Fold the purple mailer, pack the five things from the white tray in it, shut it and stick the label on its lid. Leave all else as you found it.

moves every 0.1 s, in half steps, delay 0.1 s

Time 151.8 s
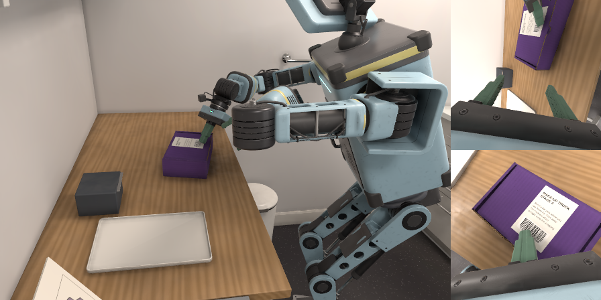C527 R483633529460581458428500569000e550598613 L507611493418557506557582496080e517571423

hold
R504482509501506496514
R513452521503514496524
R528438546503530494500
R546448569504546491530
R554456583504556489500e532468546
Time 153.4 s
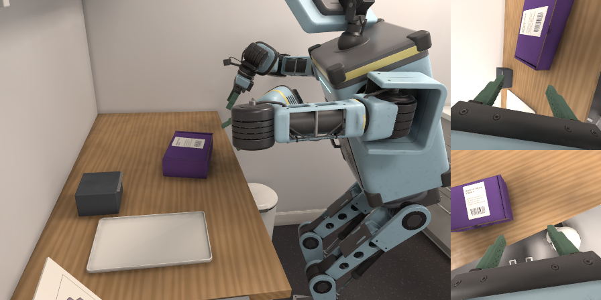C527 R508609567458591503507500600080e563583631 L507612493418557505557582496080e517571423

hold
hold
hold
hold
hold
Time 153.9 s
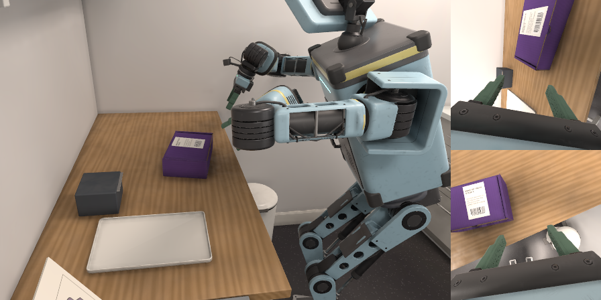C527 R508609567458591503507500600080e563583630 L507612493418557505557582496080e517571423

hold
hold
hold
hold
hold
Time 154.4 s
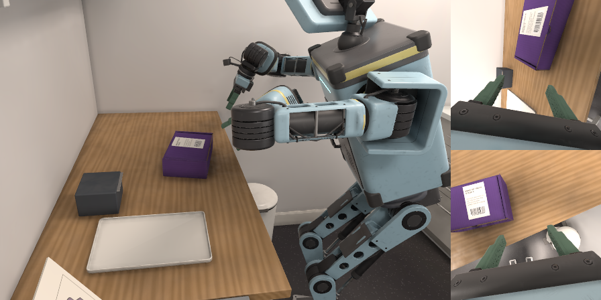C527 R508609567458591503507500600080e563583630 L507612493418557506557582496080e517571423

done
